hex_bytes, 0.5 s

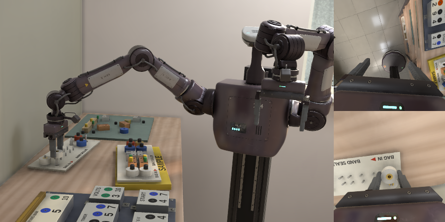R -407 495 1370, 0 100 0, -20 0 -98, 44. L 322 242 986, 0 100 0, -93 0 37, 110. Base. Camera 560, 1 22 98, 100 -5 0

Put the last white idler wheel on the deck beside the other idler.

80D7FB83B800800800AED800800800800800800000800800800
